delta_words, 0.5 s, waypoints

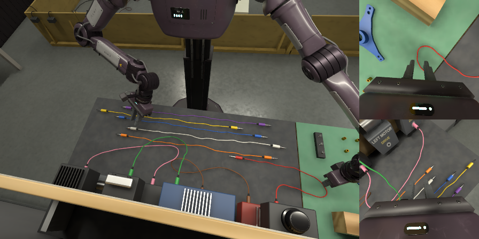R -254 744 382, -44 82 -36, -64 0 77, 24. L 528 822 120, 2 100 -8, -97 0 -26, 24. Base. Camera 1731, -7 89 45, 100 7 0

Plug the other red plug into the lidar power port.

R right 0 tipaway 0 L left 87 up 20 away 58 tipnear 9 cw 33 B500500500
